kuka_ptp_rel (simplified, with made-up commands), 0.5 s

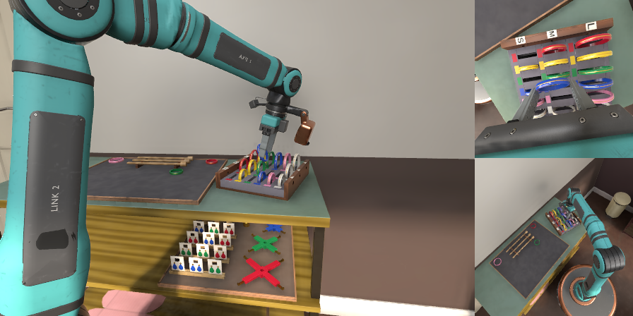R joints 56 7 100 13 79 64, 461 -494 109, 13 21 -97, 85 -53 0, 61. Camera -341 -292 314, 95 -13 -27, -14 -99 -3

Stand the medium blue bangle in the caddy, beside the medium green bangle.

PTP_REL {A1 1.29, A2 1.55, A3 1.04, A4 2.32, A5 -1.30, A6 -0.91}
GRIP(58.8)
